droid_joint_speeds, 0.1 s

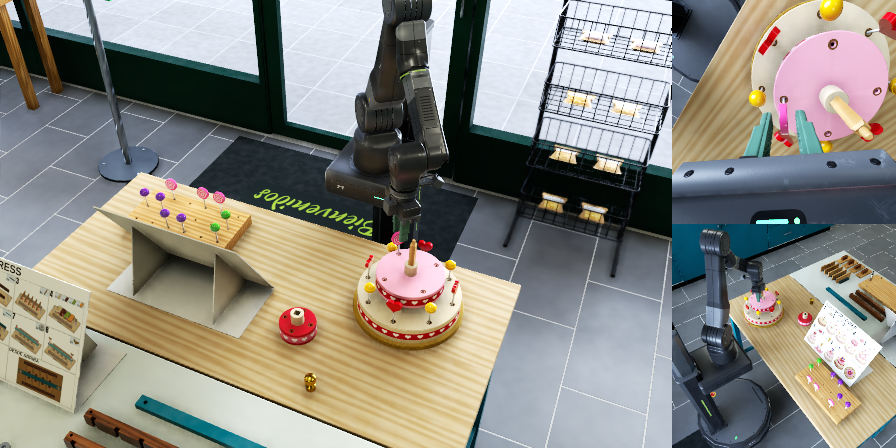R joints -40 31 101 -1 47 85, 419 215 206, 1 0 -100, 70 72 1, 26. Torso joints 531. Base. Camera 1646 633 1346, -68 -33 -65, -43 90 -1

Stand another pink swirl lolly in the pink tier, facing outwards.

[0.10, -0.29, -0.08, 0.00, 0.36, 0.07, 0.76, 0.000, 0.000, 0.000, 0.00]
